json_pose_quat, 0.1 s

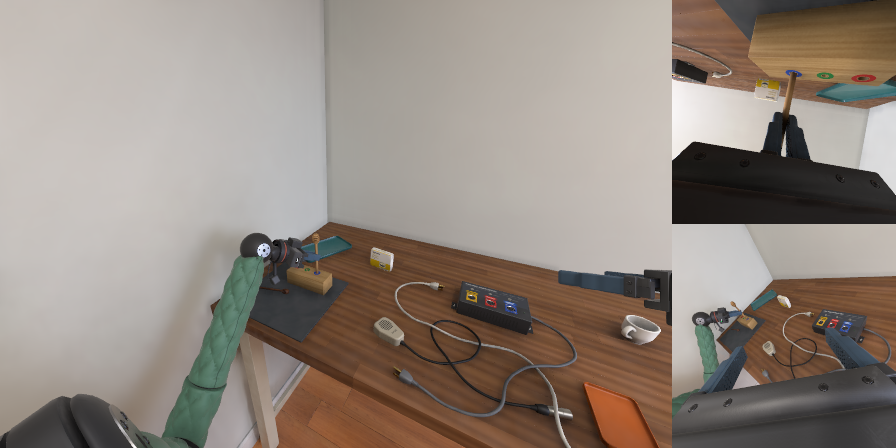R 635 -91 320, 50 76 -41, 76 -62 -21, 110. L 694 524 120, 85 -28 -45, 31 95 0, 7. Camera 136 54 561, 75 52 -41, 57 -82 0
{"right": {"position": [0.635, -0.091, 0.320], "rotation": [0.310, -0.781, -0.309, -0.446], "gripper": 0.110}, "left": {"position": [0.694, 0.524, 0.120], "rotation": [0.520, 0.134, 0.840, -0.082], "gripper": 0.007}}

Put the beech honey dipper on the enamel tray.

{"right": {"rotation": [0.311, -0.780, -0.309, -0.446]}, "left": {"position": [0.695, 0.523, 0.144], "rotation": [0.521, 0.146, 0.837, -0.079], "gripper": 0.000}}
